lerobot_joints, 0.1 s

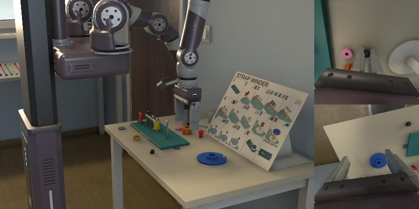R joints 17 39 33 119 -1 -11 -16, 295 -258 171, 0 0 -100, 0 100 0, 94. L joints -5 96 -1 58 0 27 -85, 522 146 8, -1 0 -100, 100 0 -1, 15. Torso joints 836. Base. Camera -362 -1446 629, 40 87 -28, 91 -42 0
{"right_j1.pos": 16.6, "right_j2.pos": 38.6, "right_j3.pos": 33.1, "right_j4.pos": 119.3, "right_j5.pos": -0.6, "right_j6.pos": -11.0, "right_j7.pos": -15.9, "right_grip.pos": 100, "left_j1.pos": -5.3, "left_j2.pos": 96.4, "left_j3.pos": -0.8, "left_j4.pos": 58.0, "left_j5.pos": -0.2, "left_j6.pos": 27.0, "left_j7.pos": -84.8, "left_grip.pos": 16, "t1.pos": 835.6, "forward.pos": 0.0, "left.pos": 0.0, "turn_left.pos": 0.0}

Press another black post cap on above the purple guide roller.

{"right_j1.pos": 16.6, "right_j2.pos": 38.6, "right_j3.pos": 33.2, "right_j4.pos": 119.3, "right_j5.pos": -0.7, "right_j6.pos": -11.1, "right_j7.pos": -15.9, "right_grip.pos": 100, "left_j1.pos": -5.2, "left_j2.pos": 88.9, "left_j3.pos": 2.1, "left_j4.pos": 66.7, "left_j5.pos": -0.3, "left_j6.pos": 23.0, "left_j7.pos": -84.8, "left_grip.pos": 0, "t1.pos": 835.7, "forward.pos": -0.1, "left.pos": 0.0, "turn_left.pos": 0.0}
